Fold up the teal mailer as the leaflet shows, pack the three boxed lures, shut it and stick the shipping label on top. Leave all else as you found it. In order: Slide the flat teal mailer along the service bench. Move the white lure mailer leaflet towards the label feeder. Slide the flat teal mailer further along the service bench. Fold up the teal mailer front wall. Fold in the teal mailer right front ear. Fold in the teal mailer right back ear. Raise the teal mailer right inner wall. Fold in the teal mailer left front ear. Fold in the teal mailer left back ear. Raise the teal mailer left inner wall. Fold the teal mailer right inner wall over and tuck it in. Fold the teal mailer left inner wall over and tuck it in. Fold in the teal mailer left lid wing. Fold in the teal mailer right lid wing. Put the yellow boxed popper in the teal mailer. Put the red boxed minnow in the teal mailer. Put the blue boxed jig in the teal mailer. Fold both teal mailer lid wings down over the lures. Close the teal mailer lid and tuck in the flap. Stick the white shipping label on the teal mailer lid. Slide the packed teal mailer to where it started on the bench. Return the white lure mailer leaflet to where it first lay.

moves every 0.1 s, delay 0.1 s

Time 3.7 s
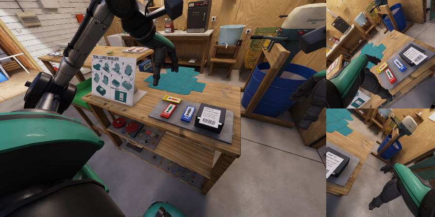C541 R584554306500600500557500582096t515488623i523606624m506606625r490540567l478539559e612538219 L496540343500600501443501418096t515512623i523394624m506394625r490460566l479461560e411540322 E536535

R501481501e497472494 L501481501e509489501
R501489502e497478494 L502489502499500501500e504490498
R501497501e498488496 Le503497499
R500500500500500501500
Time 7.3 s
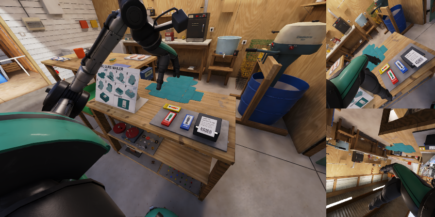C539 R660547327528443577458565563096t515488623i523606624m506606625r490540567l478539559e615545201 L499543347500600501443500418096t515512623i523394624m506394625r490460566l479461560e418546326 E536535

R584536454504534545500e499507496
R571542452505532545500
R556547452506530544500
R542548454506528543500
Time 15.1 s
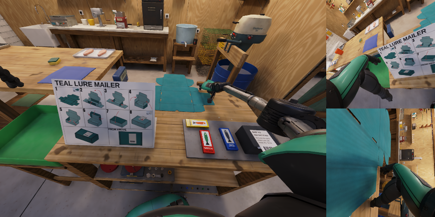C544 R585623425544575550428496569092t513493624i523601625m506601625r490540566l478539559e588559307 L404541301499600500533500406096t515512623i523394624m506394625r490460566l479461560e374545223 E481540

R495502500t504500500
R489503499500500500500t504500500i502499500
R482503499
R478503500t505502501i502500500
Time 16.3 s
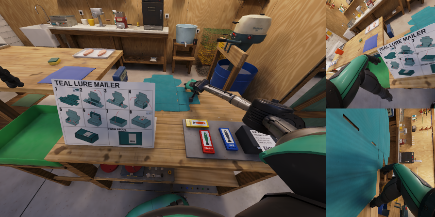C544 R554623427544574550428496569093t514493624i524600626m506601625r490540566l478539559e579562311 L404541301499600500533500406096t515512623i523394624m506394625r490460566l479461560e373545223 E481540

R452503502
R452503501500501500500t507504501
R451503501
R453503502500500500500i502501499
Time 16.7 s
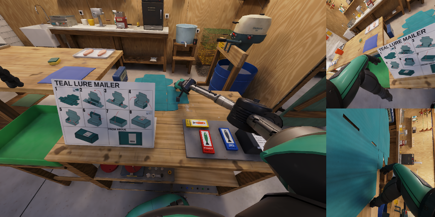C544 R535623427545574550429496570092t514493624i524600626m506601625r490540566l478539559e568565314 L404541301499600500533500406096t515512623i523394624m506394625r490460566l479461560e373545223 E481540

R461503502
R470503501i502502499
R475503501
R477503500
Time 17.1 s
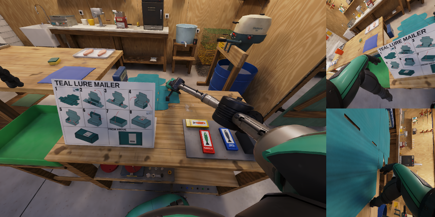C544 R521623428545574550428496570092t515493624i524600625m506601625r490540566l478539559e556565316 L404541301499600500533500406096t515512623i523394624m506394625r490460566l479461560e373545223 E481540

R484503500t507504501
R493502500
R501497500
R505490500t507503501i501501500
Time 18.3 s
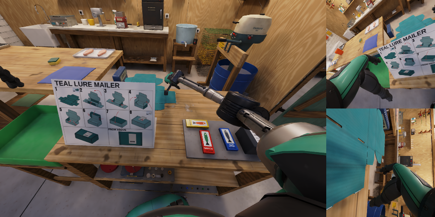C544 R519612427544575550429496570090t515494624i524600626m506600625r490540566l478539559e559561317 L404542301500600500533500406096t515512623i523397625m506395625r490460566l479461560e373545222 E481540

R496485487491506509500t500512500i500489500m500488500 L484517513499496486500t500488501i501514500m500512500
R494482484488507512500t500511500i500490500m500488500 L479522517498495482500t500488500i501512500m500512500
R494484484487507513500t500512500i500490500m500488500 L479523518499496481500t500489500i500512500m500512500
R495485485487507513500t500512500i500489500m500488500 L479523518499496481500t500488500i500513500m500512500
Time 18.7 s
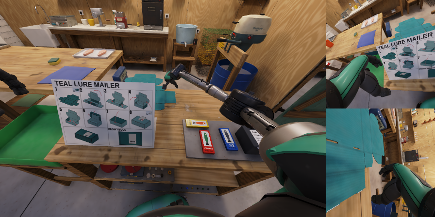C544 R517606422537586536435496576065t515507624i524588626m506587625r490540566l478539559e562560317 L398548306520598498537491408073t515498624i524412625m506408625r490460566l479461560e374547219 E481540

R496485486487507513500t500511500i500489500m501488500 L480523517499495482500t500486500i500512500m500512500
R497485487488507512500t500508500i500490500m501495500 L480522517499495482500t500488500i500505500m500512500
R497485488488507512500t500502500m500496500 L480522518499495482500t500491500i500505500m500505500
R497487488487507513500t500502500 L480523518499495482500t500498500m500505500
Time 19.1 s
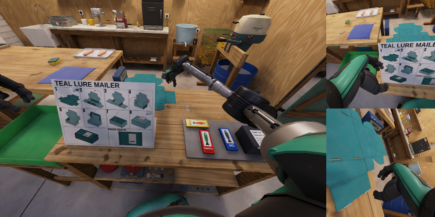C544 R514600415521597515445500583039t515519625i524573626m507575625r490540566l478539559e564557318 L390559315548588499539478411042t515482624i524425625m506424625r490460566l479461560e375553219 E481540

R497488489487507513500t500503499i500497499m500496499 L481524517499495482500t500497500
R498489489487507512500t500501500i500500499m500499500 L481523517499495482500t500495499i500503499m500504499r500500499l500500499
R498489489488507512500t500501500i500501500 L481523517499495483500t500499500i499500500m500501500r500500499
R498490490488507513500 L481523517499495483500t500497500i500502500m500502500
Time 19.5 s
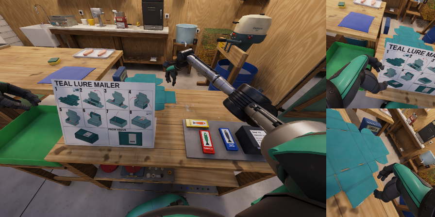C544 R513596410506600497452505588036t515521624i524572625m506572625r490540566l478539559e564556318 L383567321567574502538467413035t515478624i524429625m506427625r490460566l479461559e377558223 E481540

R499491491487507513500 L481524517499495482500t500501500i500499500m501500500r500500501
R499491491487507512500 L481524518499495482500i500499500l500500501
R499491491488507512500 L481524518499496483500m500499500
R499492491488507513500 L481524517499496483500
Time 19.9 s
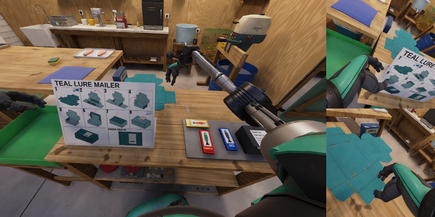C544 R511592405487597480460513591036t515521624i524573625m506572625r490540566l478539559e564555318 L375576329584554506533457416036t515479624i524428625m507428625r490460566l479461560e380562231 E481540

R499493492487507513500 L484522516499495483500
R499494492487507512500 L491514510499496490500
R499494492488506512500 L497505504499499497500
R500494492488506513500 L499500500
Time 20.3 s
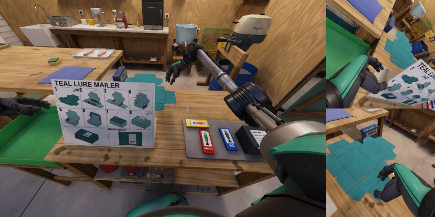C544 R510589401467588466466523591036t515521624i524573625m506572625r490540566l478539559e564555318 L370583334593536509528450418036t515479624i523428625m506427625r490460566l478461560e384562243 E481540

R501495492488507513500
R500496493487507512500
R500496494487507512500
R500497495488507513500e505502500
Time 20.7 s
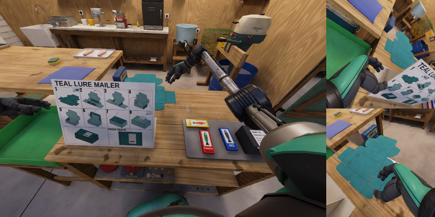C544 R509586398446571454470535589036t515521624i524573625m506572625r490540566l478539559e565557317 L370583334593537509528450418036t515479624i523428625m506427625r490460566l478461560e384561244 E481540

R501498495488507513500e505504498
R501498495488507512500
R500498495488506512500
R501500496487506513500
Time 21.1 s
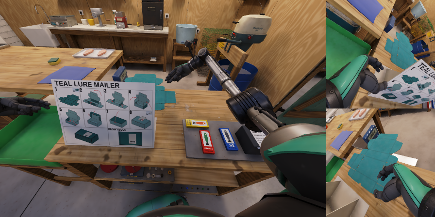C544 R508585395430551450472545585036t515521624i524573625m506572625r490540566l478539559e566559316 L370583334593537509528450418036t515479624i523428625m506427625r490460566l478461560e384561244 E481540

R501500498488506512500
R500500499493504507500
R500500499
hold
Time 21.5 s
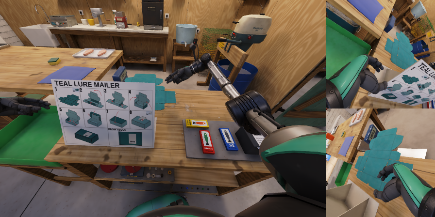C544 R508584395422537449472551581036t515521624i524573625m506572625r490540566l478539559e566561316 L370583334593537509528450418036t515479624i523428625m506427625r490460566l478461560e384561243 E481540

R500499500500500500500
hold
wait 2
B498504498
B495510493
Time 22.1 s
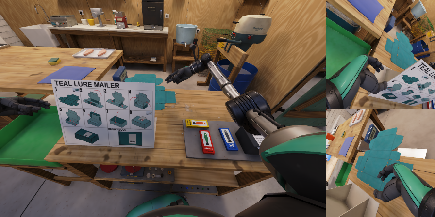C544 R508584395422537449472551581036t515521624i524573625m506572625r490540566l478539559e566561315 L370583334593537509528450418036t515479624i523428625m506427625r490460566l478461560e384561243 E481540

R499499498 B492516488
B489523484
B486529479
B484535474
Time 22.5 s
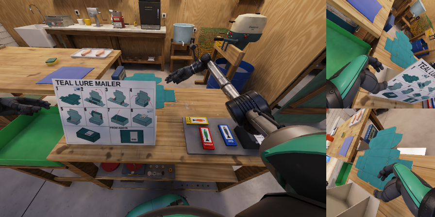C544 R508584395422537449471551581036t515521624i524573625m506572625r490540566l478539559e566561315 L370583334592537509528449418036t515479624i523428625m506427625r490460566l478461560e384561243 E481540

B482540471
B480544469
R499499499 B479547467
B478549465
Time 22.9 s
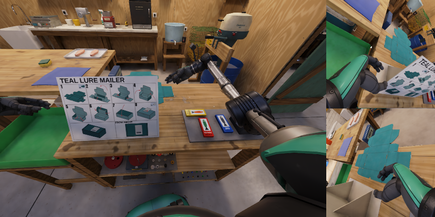C544 R508584395422537449472551581036t515521624i524573625m506572625r490540566l478539559e566561315 L370583334593537509528450418036t515479624i523428625m506427625r490460566l478461560e384561243 E481540

B477550464
B477550464
B478549465
B479546467
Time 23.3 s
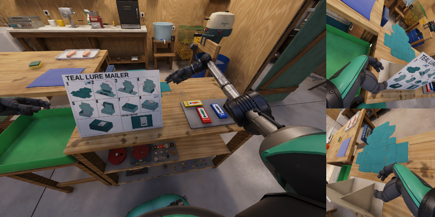C544 R508584395422537449472551581036t515521624i524573625m506572625r490540566l478539559e566561316 L370583334593537509528450418036t515479624i523428625m506427625r490460566l478461560e384561244 E481540

B480543469
B481539472
B484534475
B487529480
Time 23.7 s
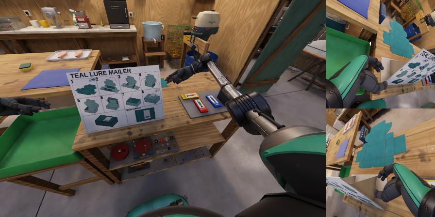C544 R508584395422537450472551581036t515521624i524573625m506572625r490540566l478539559e566561316 L370583334593537509528450418036t515479624i523428625m506427625r490460566l478461560e385561244 E481540

B490523484
B492515489
B496508494
hold
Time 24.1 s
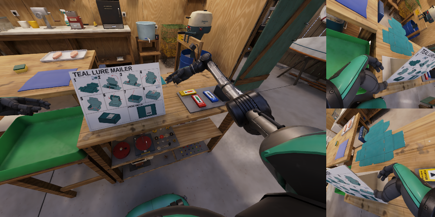C544 R508584395422537450472551581036t515521624i524573625m506572625r490540566l478539559e567561316 L370583334593536509528450418036t515479624i523428625m506427625r490460566l478461560e385561244 E481540

hold
hold
hold
hold
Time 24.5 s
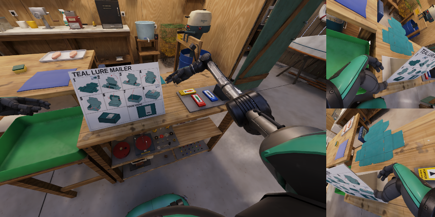C544 R508584395422537449472551581036t515521624i524573625m506572625r490540566l478539559e566561315 L370583334593537509528450418036t515479624i523428625m506427625r490460566l478461560e384561243 E481540

hold
hold
hold
R492502495 L513500512
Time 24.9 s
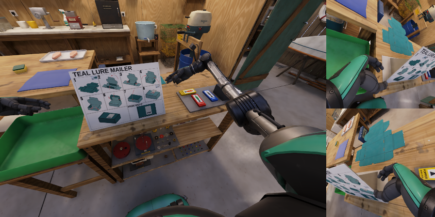C544 R508584395422537449472551581036t515521624i524573625m506572625r490540566l478539559e566561316 L370583334593537509528450418036t515479624i523428625m506427625r490460566l478461560e384561244 E481540

R482504490t500502500i500497500m500498500 L525501523
R475504488t500505499m500498499 L532501529
R472502490t500502500m500498500 L532501529
R472500491t500502500i500498500 L532501529500499500500
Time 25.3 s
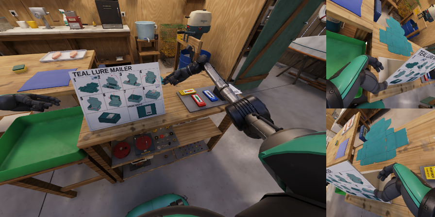C544 R502585392422537450472551581032t515523624i524571625m506571625r490540566l478539559e566565314 L378583342593537509528450418036t515479624i523428625m506427625r490460566l478461560e387563247 E481540

R476500491t501509498i499494499m500495499r500501498l501500498 L531501527t500498500i500502500m500502500
R487499495t500503500i500495500m500496500r500501500l501500500 L531500521t500497500i500501500m500501500r500500499l500500499
R496500498t499502500i500496500m500496500r500500501 L531499514t501490499i500504500m500505499r500500497l501500498
Rt499500501i500496500m500496500 L528500509t500497500m500504500r500500499l501500500
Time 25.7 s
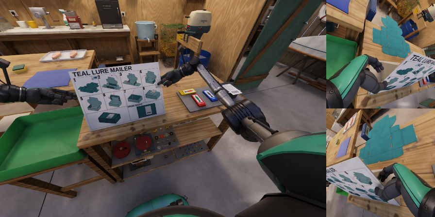C544 R493585388422537450472551581022t516529623i523565625m506566625r490541565l479539559e565568313 L393584354593537510528449419033t515476624i523429625m506429625r490460566l478461559e393565253 E481540

Rt500502501i500495500m500496500 L524500507t500495499l501500500
Rt500503500i500496500m500496500 L514500504t500487496i499507498m500507498r500499498l500499498
Rt500504500i500496500m500496500 Lt499500500i500501500m500501500r500500501l500500501
Rt500504500i500495500m500496500 Lt500496499i500503499m500503499r500500499l500500499
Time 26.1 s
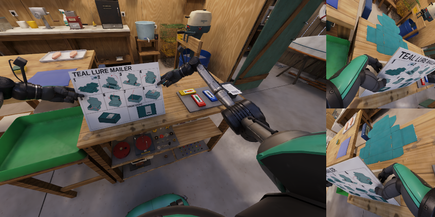C544 R493586388422537449472551581015t515531624i523560625m506561625r490540566l479539559e564568313 L401584356592537510529450419015t516465622i523435624m506436624r490459564l479460558e394568253 E481540

Rt500504500i500495500m500496500 Lt500505502i501497501m500499501r500500502l500500501
Rt500504500i500495500m500496500 Lt501495499i500502500m500503499r500500499l500500499
Rt500499500i500495500m500496500 L500499500t500504502i500499501m500500501r500500501l500500501
Rt500499500i500496500m500496500 Lt499500501i500503500m500503501r500500501
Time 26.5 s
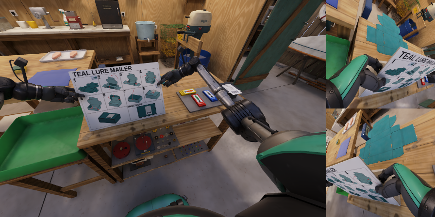C544 R493586388422537449472551581006t515534624i524555625m506557625r490540566l479539559e564568313 L401584356593537510529450419017t516467623i523434625m506436624r490460565l479461558e394568253 E481540

Rm500496500 Lt499500501
Rt500506499i499497499m500499499 Lt500497500i500504500m500504500
Rt501517495i498493497m500495497r500500498l500500498 Lt500497500m500505500
Rt503526490i497489495m499491495r500500497 Lt500497500i500503500
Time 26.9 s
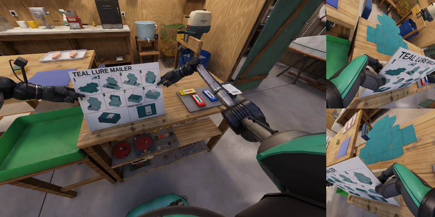C544 R493586388422537449472551581002t515534624i523550625m506552625r490540566l479539559e565568313 L401584356592537510529450419014t515467624i523437625m506439625r490460566l478461559e394568253 E481540

Rt503527488i497486494m499490495r500500497l501500497 Lt500497500i500504500m500505500
Ri496485493r500500497 Lt500497500m500505500
Rr500500497l501500498 Lt500502500i500504500m500505500
Rr500500497l500500498 Lt500502500i500504500m500504500
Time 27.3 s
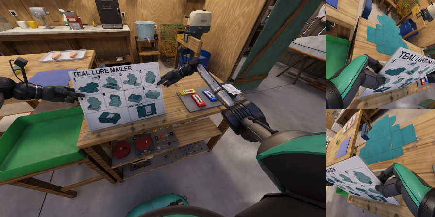C544 R493586388422537450472551581000t516537624i527549625m506550623r490540562l479539556e564568313 L401584356593537510529450419005t515464624i523442625m506446625r490460566l478461559e394568253 E481540

Rr500500497l500500498 Li500504500
Li500504500
Rr500501497l500501498 Lt500499500i500503500
Lt501488497i499504498m500506497r500500499l501500499
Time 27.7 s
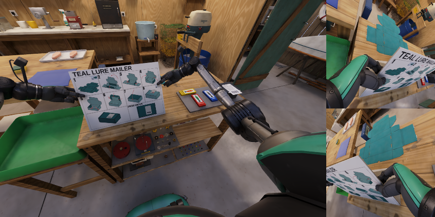C544 R493586388422537450472551581000t516538624i525549625m506550623r491540559l479539554e565568313 L401584356592537510529450419004t515466624i524447625m506449626r490460566l478461559e394568253 E481540

Lt502478492i498507496m499510494r500500497l501500497
Rr499501499l500501499 Lt503474489i497510495m498513493
Lm498513493r500500497l501500497
Lt503475489m497514492r500500497
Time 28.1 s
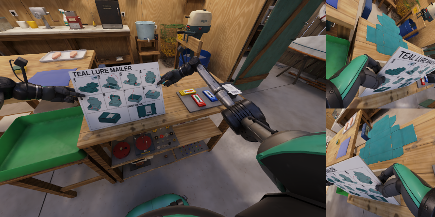C544 R493586388422537450472551581000t516538624i526549625m506550623r490541557l479541552e564568313 L401584356592537510529450419000t515462623i522449624m508450625r490460563l479461557e394568253 E481540

Ri493485492r500502499l500501499 Li499510496r500500497l500500498
Lr500500497l500500498
Ll500500498
R500495500 L499496500i497509496r500499497l500499498
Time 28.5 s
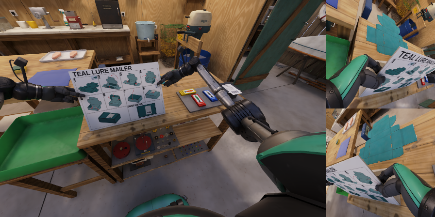C544 R493586388422537450472551581000t516537624i526549625m506550623r490543556l478542551e565568313 L401584356592537510529450419000t515462624i524450624m507450625r490460559l479461554e394568253 E481540

R499489502 L499489502
R499481502 L499481502
R500474501 L500474501r499499499l500499499
R503473499 L502473500
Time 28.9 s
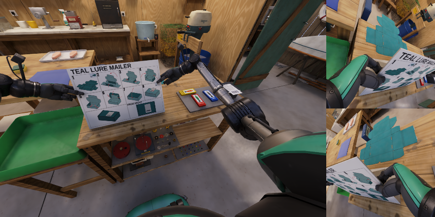C544 R492582389422537449472551581000t516537624i527549625m506550623r490543556l478542551e564566314 L401580357592537510529450419000t515462624i523450624m507450625r490459557l479460552e394566254 E481540

R507478499t503526488i492484492 L506479500
R508488498 L507488500500501500500r500498499l500499499e498496499
R505494499500500501500
L501498499
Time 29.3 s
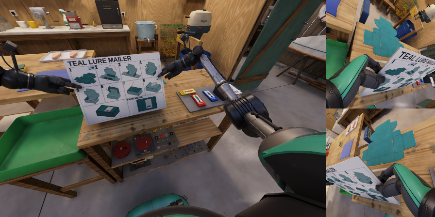C544 R494573389422537450472551581000t516538624i524550625m506550623r490543556l478542551e566563315 L403572357592537510529450418000t515462624i523450624m507450625r490458556l478458551e393563255 E481540

hold
hold
hold
hold
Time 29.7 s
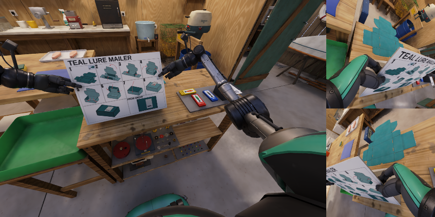C544 R495573389422537450472551581000t515538624i524550625m506550623r490543556l478542551e566563315 L403571357593537509528450418000t515462624i523450624m507450625r490457556l478458551e392563255 E481540

hold
R501499499
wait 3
B501499500
B502494500
B505487500
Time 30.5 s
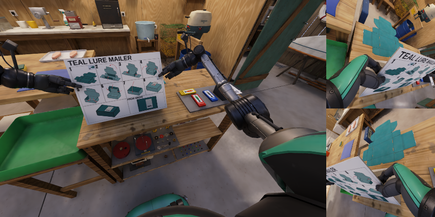C544 R495573389422537450472551581000t515538624i524550625m506550623r490543556l478542551e567564315 L403571357593537509528450418000t515462624i523450624m507450625r490457556l478458551e393563255 E481540

Li498508496m498515491 B508480500
B512474499
B514467499
B517461499
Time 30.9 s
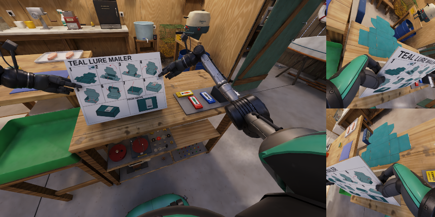C544 R495573389422537450472551581000t515538624i524550625m506550623r490543556l478542551e565564314 L403571357593537509528450418000t515462624i522449624m505450625r490457556l478458551e391563254 E481540

L500499500 B519455500
B521450499
B522445499
B525441499
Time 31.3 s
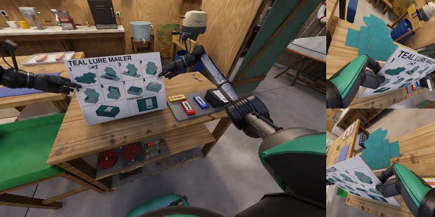C544 R495573389422537450472551581000t515538624i524550625m506550623r490543556l478542551e564564313 L403571357593537509528450418000t515462624i522449624m505450625r490457556l478458551e390563253 E481540

B526438499
B527435499
B528433499
B529432499
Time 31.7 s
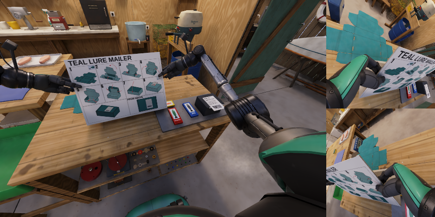C544 R495573389422537450472551581000t515538624i524550625m506550623r490543556l478542551e563564312 L403571357593537509528450418000t515462624i522449624m505450625r490457556l478458551e390563252 E481540

B529431499
B529431499
B529432499
B528434499
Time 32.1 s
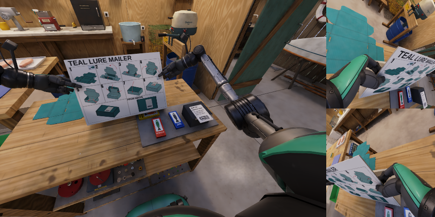C544 R495573388422537450472551581000t515538624i524550625m506550623r490543556l478542551e566564314 L403571357593537509528450418000t515462624i522449624m505450625r490457556l478458551e392563254 E481540

B527436499
B526439499
B524443499
B522447499
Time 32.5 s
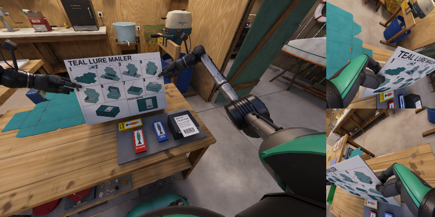C544 R494573388422536450472551581000t515538624i524550625m506550623r490543556l478542551e563564312 L403571357592537509528450418000t515462624i522449624m505450625r490457556l478458551e390563252 E481540

B520452499
B518457499
Lt502475489 B516463499
B513469499
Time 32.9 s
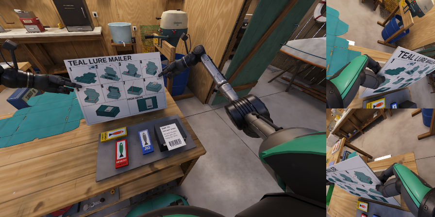C544 R494573388422536450472551581000t515538624i524550625m506550623r490543556l478542551e564564313 L403571357592537509528450418000t514462624i522449624m505450625r490457556l478458551e390563253 E481540

B510476500
Rt504525489 B507483500
B505490500
hold
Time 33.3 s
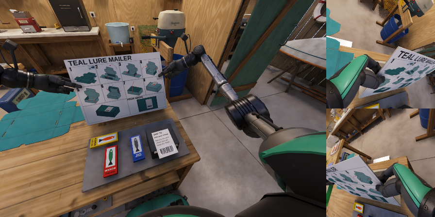C544 R494573388422536450472551581000t516538624i524550625m506550623r490543556l478542551e565564314 L403571357592537509528450418000t514462623i522449624m505450625r490457556l478458551e392563254 E481540

hold
hold
hold
hold
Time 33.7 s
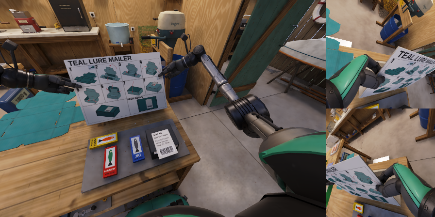C544 R495573389422537450472551581000t516538624i524550625m506550623r490543556l478542551e566564315 L403571357593537509528450418000t514462623i522449624m505450625r490457556l478458551e393563255 E481540

R503518500 L502518501
R503534500 L503534501
R502532500 L502532500
R501517500 L500517500
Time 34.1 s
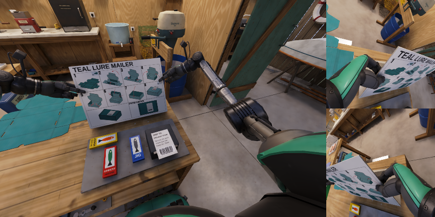C544 R495582389422537450472551581000t516538624i524550625m506550623r490543556l478542551e566566313 L404580358593537509528450418000t514462623i522449624m505450625r490457556l478458551e394566254 E481540

R501508499 L500509499
R501506499 L501506499
R501503499 L500503499
Li500507497
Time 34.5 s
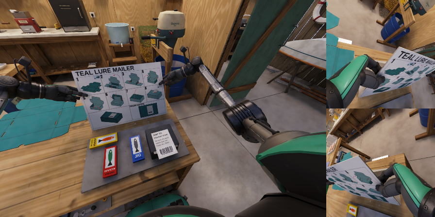C544 R495586389422536450471551581000t516538624i524550625m506550623r490543556l478542551e565568313 L403584358593537509528450418000t514462624i522449624m505450625r490457556l478458551e394568254 E481540

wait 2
R500502500t502513496i497491496m499496498 Lt500487496i499503499m500508496
Rt501500500i500499500m500499500 Lt499500500i499500500m500501500
Rt500499500i500501500m500501500 Lt500501500i499499500m500499500
Rt500499500i500502500m500502500 Lt500501500i500498500m500498500
Rt499499499i500504500m500503500 Lt500501500i500498500m500498500
